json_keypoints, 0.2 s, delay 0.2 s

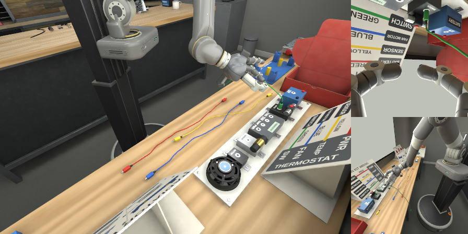R 692 -96 1012, 88 9 -46, -10 100 0, 22, tips 0 -24 158, 30 119 162, 0 21 160, -30 124 157. Base. Camera 544 -732 1356, -25 70 -67, 95 29 -5
{"arm": {"points": [586.0, -106.7, 1066.7, 694.1, -117.2, 1011.5, 690.0, -75.5, 1011.5], "thumb": [0.0, -23.8, 157.9], "index": [30.3, 118.7, 162.3], "middle": [0.0, 21.4, 159.6], "ring": [-30.3, 124.4, 156.8]}, "base": [0.0, 0.0, 0.000]}

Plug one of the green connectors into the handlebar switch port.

{"arm": {"points": [520.4, -147.7, 1137.7, 621.1, -154.0, 1069.5, 613.7, -112.8, 1067.6], "thumb": [0.0, -23.6, 157.9], "index": [30.3, 131.0, 149.1], "middle": [0.0, 22.2, 159.8], "ring": [-30.3, 124.5, 156.7]}, "base": [0.1, 0.0, 0.000]}
